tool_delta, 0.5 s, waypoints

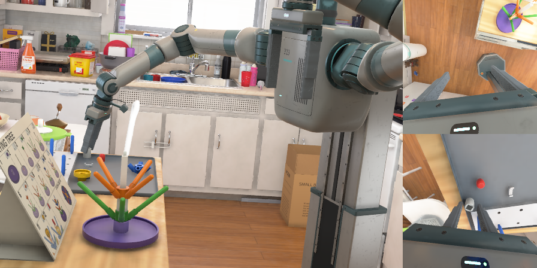R -375 592 2248, -25 97 7, -25 0 -97, 45. L 202 176 1314, 0 100 0, -42 0 91, 128. Camera 1519, 2 22 98, 100 -9 0

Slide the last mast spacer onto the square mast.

R501500503500500500456 L499500500500500500500
